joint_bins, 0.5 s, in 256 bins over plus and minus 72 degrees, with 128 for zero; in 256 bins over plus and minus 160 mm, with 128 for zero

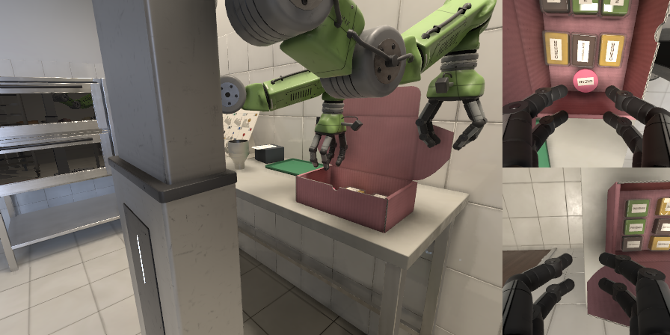R joints 11 -37 89 64 118 150 17, 427 -264 207, 4 0 -100, 0 100 0, 32, tips 18 -24 146, 18 24 146, -18 24 147, -18 -24 146. L joints -32 -29 74 59 47 -135 82, 394 19 118, 0 7 -100, -100 -1 0, 45, tips 19 31 147, 18 -31 147, -18 -31 146, -18 31 146. Torso joints 773. Base. Camera -269 -425 315, 61 75 -26, 77 -64 -4

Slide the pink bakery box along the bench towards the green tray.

128 127 129 127 130 126 130 65 128 128 128 128 128 128 128 128 128 128 128 128 128 128 129 127 127 129 127 92 128 128 128 128 128 128 128 128 128 128 128 128 135 128 128 128
